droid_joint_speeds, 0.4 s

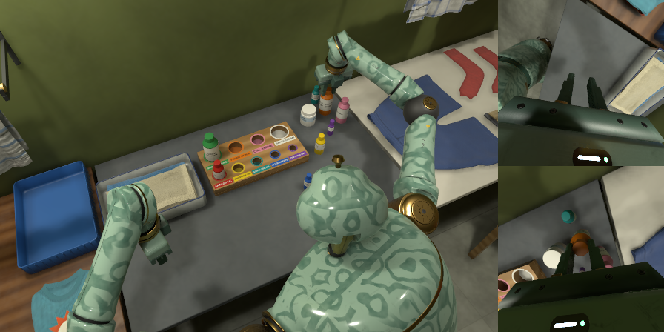R joints 138 60 -94 74 -134 122 -4, 658 -475 102, 18 -11 -98, -42 -91 2, 26. L joints 154 58 -88 110 -120 151 83, 480 285 191, 1 0 -100, 100 -6 1, 25. Torso joints 58. Base. Camera 63 326 967, 48 -36 -80, -64 -77 -4

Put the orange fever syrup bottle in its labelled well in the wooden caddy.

[0.07, -0.03, -0.03, -0.05, -0.02, 0.07, -0.06, 0.80, 0.00, 0.00, 0.00, 0.00, 0.00, 0.00, 0.00, 0.77, 0.000, 0.000, 0.000, 0.000]
